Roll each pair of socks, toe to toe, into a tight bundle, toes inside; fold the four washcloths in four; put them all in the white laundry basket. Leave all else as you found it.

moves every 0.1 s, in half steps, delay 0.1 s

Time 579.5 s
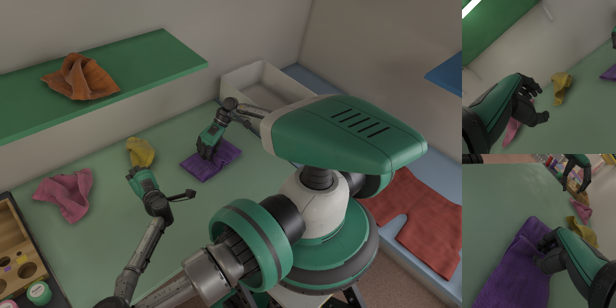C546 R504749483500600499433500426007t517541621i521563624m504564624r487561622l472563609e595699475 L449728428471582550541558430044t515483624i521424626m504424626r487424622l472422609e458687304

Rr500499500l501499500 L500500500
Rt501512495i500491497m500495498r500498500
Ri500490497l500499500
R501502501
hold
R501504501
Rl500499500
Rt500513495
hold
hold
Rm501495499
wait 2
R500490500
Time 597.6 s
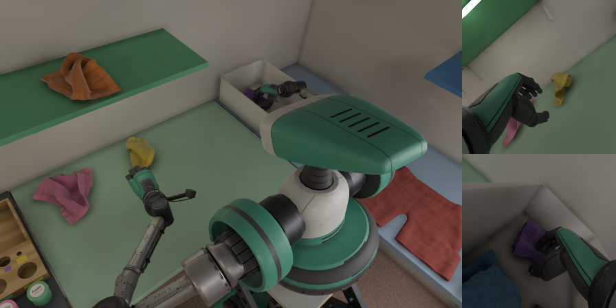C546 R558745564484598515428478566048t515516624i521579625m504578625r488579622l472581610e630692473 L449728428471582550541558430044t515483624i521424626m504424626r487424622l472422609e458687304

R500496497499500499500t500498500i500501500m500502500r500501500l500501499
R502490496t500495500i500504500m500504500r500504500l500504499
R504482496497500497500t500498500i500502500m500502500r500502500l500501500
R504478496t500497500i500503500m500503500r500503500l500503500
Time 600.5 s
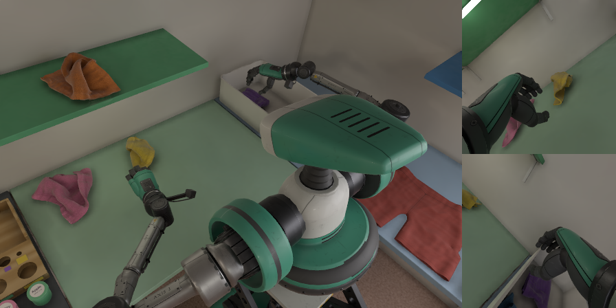C546 R542702533463591518418458540045t515518624i521577625m504578625r488578622l473580609e649675467 L449728428471582550541558430044t515483624i521424626m504424626r487424622l472422609e458687304

R454526433505482514500
R454528433505482514500t500501500r500499500l500499500
R453528432505482517500t500505500i500497500m500499500
R455526438505482514500t500501500i500499500
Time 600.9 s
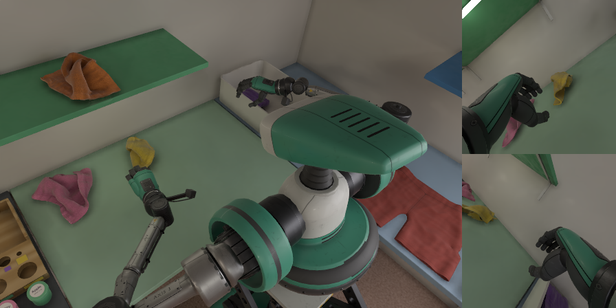C546 R532707519450585516419448527045t515517624i521577625m504577625r488578622l473580609e650676466 L449728428471582550541558430044t515483624i521424626m504424626r487424622l472422609e458687304

R473514462503488509500
R491504487t500498500
hold
hold
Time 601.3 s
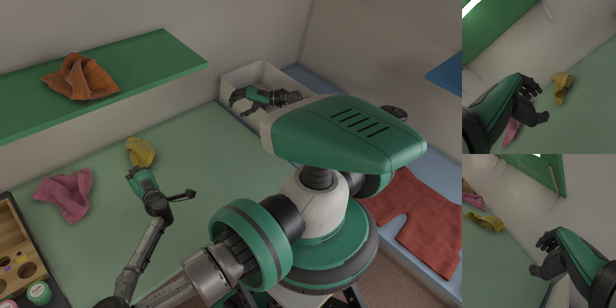C546 R526710510443581514421442519043t515518624i521576625m504576625r488577622l473579609e649679466 L449728428471582550541558430044t515483624i521424626m504424626r487424622l472422609e458687304

hold
R497498500
R496498498501500501500
R490496498503498506500e497500503
R486494497503498509500
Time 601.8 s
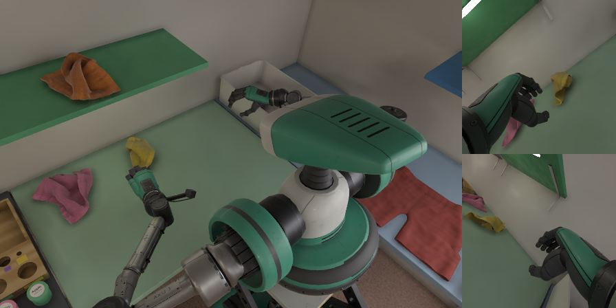C546 R525710510443581514421441519043t515518624i521576625m504576625r488577622l473579609e649680466 L449728428471582550541558430044t515483624i521424626m504424626r487424622l472422609e458687304

R482492498504498510500
R477490499505496512500
R473488500505496514500e484528504
R470488500507500516500e483524505
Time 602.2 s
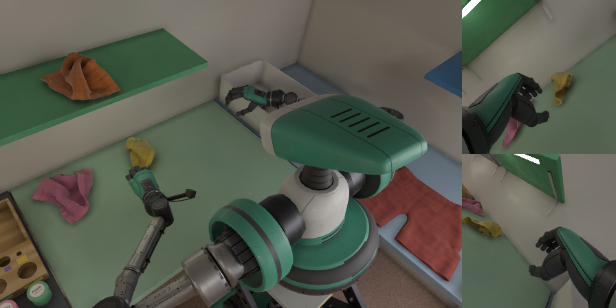C546 R521709509437576515425435515043t515517624i521576625m504576625r488577622l473579609e647683467 L449728428471582550541558430044t515483624i521424626m504424626r487424622l472422609e458687304

R469488502508502517500e480526505
R467490506506504519500e479534504
R469492510506506519500e474538502
R468496513507510516500e473540500
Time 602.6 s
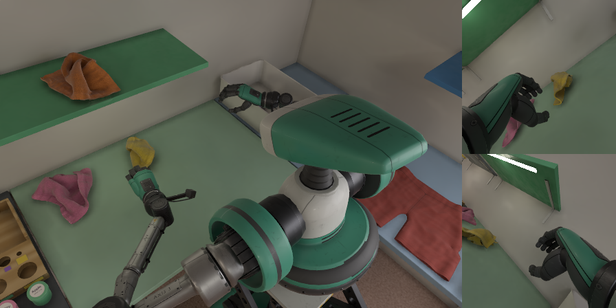C546 R514706510428567518434425512043t515517624i521576625m504576625r488577622l473579609e642689468 L449728428471582550541558430044t515483624i521424626m504424626r487424622l472422609e458687304

R468498516507512513500e469542499
R468506519505514512500
R471514519504516507500e465544495
R471526516501518501500e465544492
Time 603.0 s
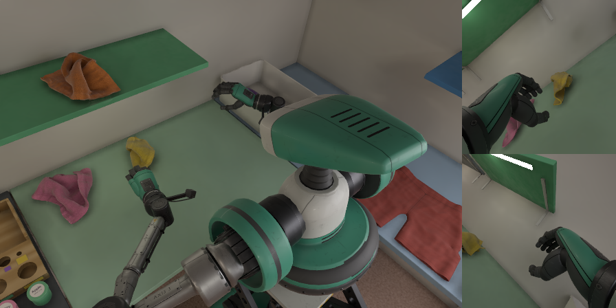C546 R507705514423558527444419514043t515517624i521576625m504576625r488577622l473579609e636698468 L449728428471582550541558430044t515483624i521424626m504424626r487424622l472422609e458687304

R471534513500516497500e464544490
R470542509497514494500e461546487
R470546506496512490500e459544486
R468550497493508487500e458540484
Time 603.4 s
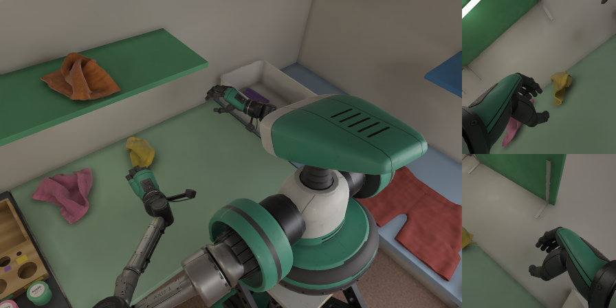C546 R501712517427558535445419521043t515517624i521576625m504576625r488577622l473579609e628707466 L449728428471582550541558429044t515483624i521424626m504424626r487424622l472422609e458687304

R466550488493502484500e458538484
R464548479492496483500e457536483
R461546470492492483500e457534483
R460540463492488486500e457528483
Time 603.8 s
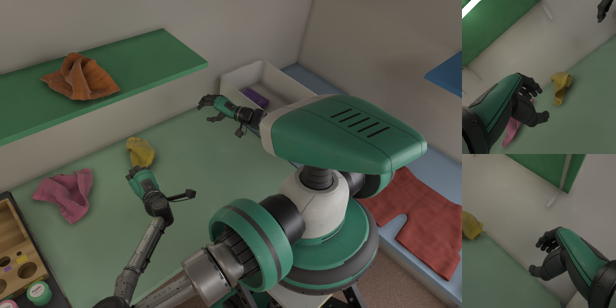C546 R494724515435568533437427527043t515517624i521576625m504576625r488577622l473579609e619715462 L449728428471582550541558429044t515483624i521424626m504424626r487424622l472422609e458687304

R459532456492484488500e458524482
R459524453495480491500e458522482
R459516450497476494500e461520484
R461510449497476497500e464516485
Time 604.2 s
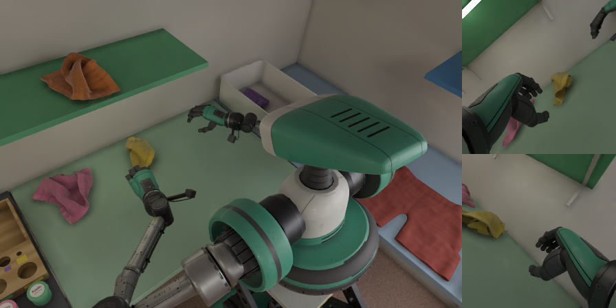C546 R485732505438575522428434523043t515517624i521576625m504576625r488577622l473579609e610721458 L449728428471582550541558430044t515483624i521424626m504424626r487424622l472422609e458687304

R464504449497476500500e467512485
R469498452499478501500e471510486
R473494457500480506500e473510489
R476492462500482506500e478508491
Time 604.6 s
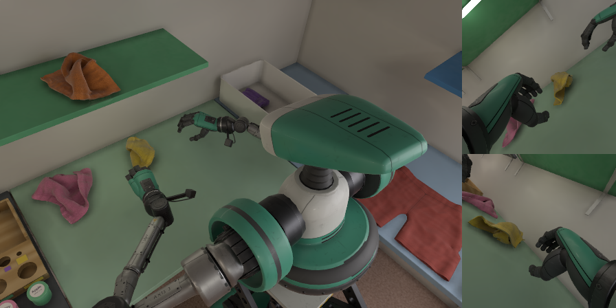C546 R477733494436576510424436511043t515517624i521576625m504576625r488577622l473579609e602724455 L449728428471582550541558430044t515483624i521424626m504424626r487424622l472422609e458687304

R480492470500484506500e481506491
R485492475500488506500e485504492
R489494483501492504500e490502495
R495496488e494500497
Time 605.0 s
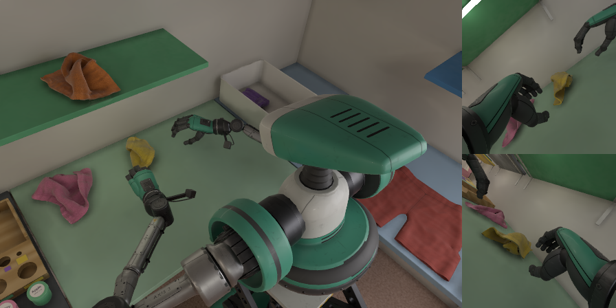C546 R473732487432574502426432503043t515517624i521576625m504576625r488577622l473579609e598725453 L449728428471582550541558430044t515483624i521424626m504424626r487424622l472422609e458687304

R499498496500498500500e497500500
hold
hold
hold
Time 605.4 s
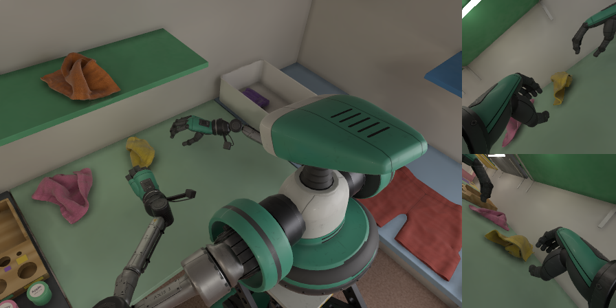C546 R472731485432573501427432501043t515517624i521576625m504576625r488577622l473579609e597725453 L449728428471582550541558429044t515483624i521424626m504424626r487424622l472422609e458687304

R485508498500500503500t500498500i500502500m500502500r500502500l500502500
R469518496t500497500i500503500m500503500l500503500
R461522496500498503500t500496500i500504500m500504500r500503500l500503500
R461522496500498503500i500502500m500502500
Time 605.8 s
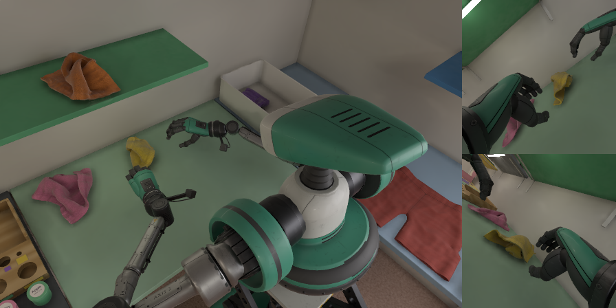C546 R468734485431572501428431501048t515516624i521578625m504578625r488579622l473581609e594725452 L449728428471582550541558430044t515483624i521424626m504424626r487424622l472422609e458687304

R461522496500500506500t500496500i500503500m500503500r500504500l500503500
R462522497t500498500r500502500
R462520497500500503500t500496500i500504500m500504500r500504500l500504500
R462520497500498503500t500498500i500502500m500502500r500502500l500502500
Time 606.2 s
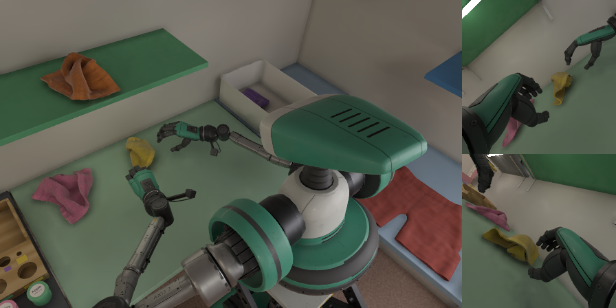C546 R459738484429570500430429500054t515512624i521581625m504582625r488582622l473585609e586725449 L449728428471582550541558430044t515483624i521424626m504424626r487424622l472422609e458687304

R463516499501498504500t500497500i500503500m500503500r500503500l500503500
R465510500
R465508500500502503500t500497500i500503500m500503500r500503500l500502500
R466508502r500502500
